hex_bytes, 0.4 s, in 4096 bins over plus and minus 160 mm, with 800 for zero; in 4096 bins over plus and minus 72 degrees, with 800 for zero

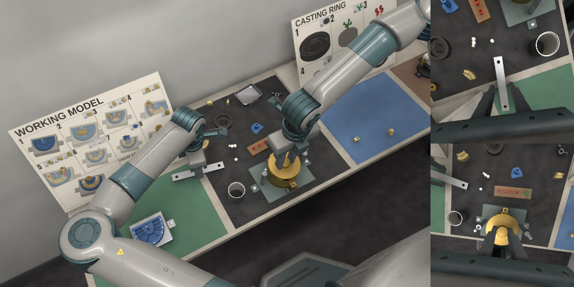R 171 856 425, 0 100 0, 89 0 45, 31. L -91 924 440, 0 100 0, 27 0 -96, 41. Base. Camera 1810, -3 87 50, 100 4 0

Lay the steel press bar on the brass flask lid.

7FF818801800800800FFF8197FB7FC800800800AD8800800800
